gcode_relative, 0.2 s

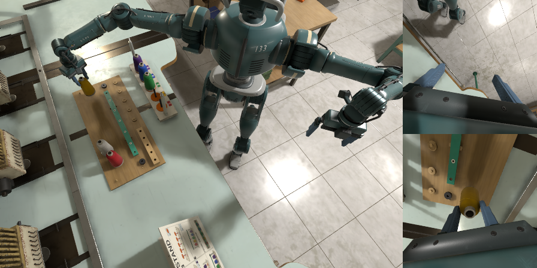R 258 -756 149, 0 0 -100, 96 -27 0, 45. L 361 357 387, 0 0 -100, 0 100 0, 110. Base. Camera 821 31 1068, -44 -11 -89, -30 95 3

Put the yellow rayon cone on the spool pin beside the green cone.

T1 G91 G1 X0.0 Y0.0 Z0.0 A0.0 B0.0 C0.0 S41.8
M100 (base) 11.7 13.2 -0.9
